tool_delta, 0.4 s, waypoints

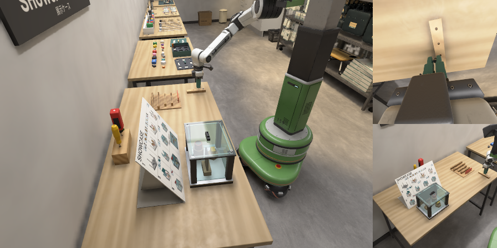R 59 709 1400, 0 100 0, -11 0 99, 10. Base. Camera 768, -2 60 80, 100 4 0

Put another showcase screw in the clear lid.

R537347456500500500490 B500500500
